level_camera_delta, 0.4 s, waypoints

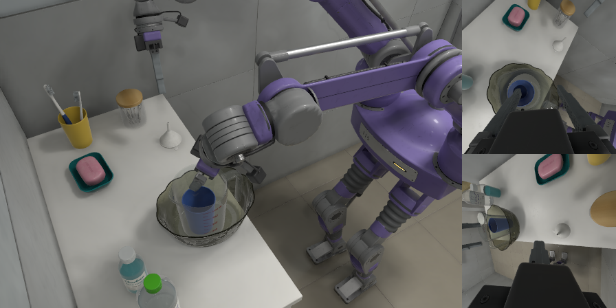R -173 640 801, 14 87 -48, -24 50 83, 0. L -56 646 546, -23 87 44, 43 -32 84, 76. Camera 827, 0 74 67, 100 0 0

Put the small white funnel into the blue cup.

R503510501507502506536 L500500500500500500500
